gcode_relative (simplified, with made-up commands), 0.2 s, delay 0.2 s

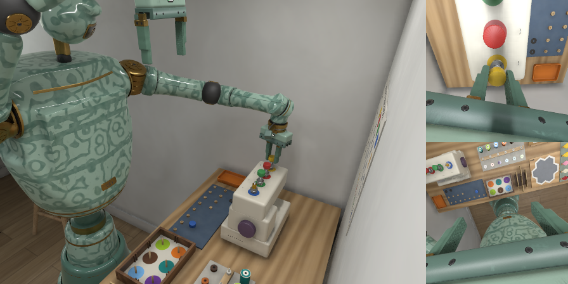R 382 11 712, 6 0 -100, 0 -100 0, 110. L 540 442 280, 0 -1 -100, -96 27 0, 26. Base. Camera 801 -520 847, -42 78 -46, 87 50 4

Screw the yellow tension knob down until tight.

T2 G91 G1 X-0.1 Y0.0 Z0.0 A0.6 B-0.4 C-23.4 S16.8
